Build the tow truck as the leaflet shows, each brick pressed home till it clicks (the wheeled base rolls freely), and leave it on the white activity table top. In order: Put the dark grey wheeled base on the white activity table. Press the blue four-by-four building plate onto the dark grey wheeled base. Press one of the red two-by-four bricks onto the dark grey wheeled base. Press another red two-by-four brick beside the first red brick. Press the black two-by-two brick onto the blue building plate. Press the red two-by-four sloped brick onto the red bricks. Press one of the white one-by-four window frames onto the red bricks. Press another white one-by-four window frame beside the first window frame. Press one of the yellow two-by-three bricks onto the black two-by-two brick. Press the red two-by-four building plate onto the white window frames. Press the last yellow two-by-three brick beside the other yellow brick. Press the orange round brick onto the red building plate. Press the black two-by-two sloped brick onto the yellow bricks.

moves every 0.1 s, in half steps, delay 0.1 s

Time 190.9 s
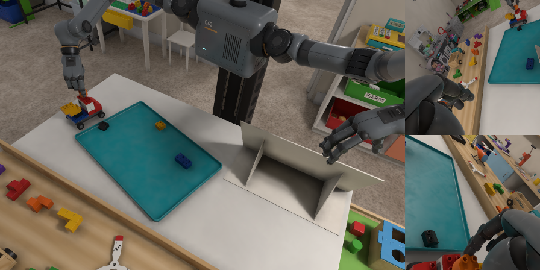C546 R398680467501600497519497402013t516526623i525567625m506545564r486542556e429611569 L594612347500600500600500503096t517513622i529394623m506393625r482393621e631604421

hold
hold
R501506498501498498500
R501512496501496498500
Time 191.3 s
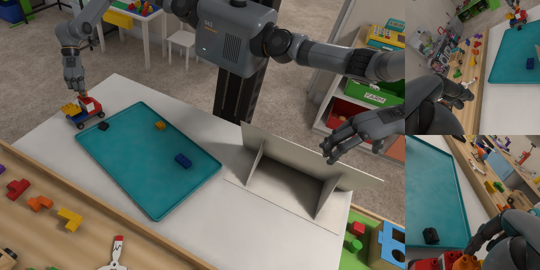C546 R398681467501600497519497402013t516526623i525567625m506545564r486542556e429611569 L594612347500600500600500503096t517513622i529394623m506393625r482393621e631604421

R501510496
R501506498
R502504501
R502504501
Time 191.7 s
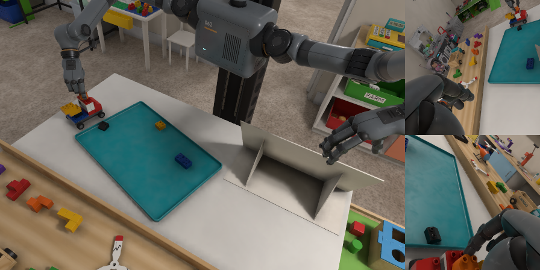C546 R398683467502600497521497402013t516526623i525567625m506545564r486542556e428613568 L594612347500600500600500503096t517513622i529394623m506393625r482393621e631604421

R497502501
R497502503
hold
R499502502
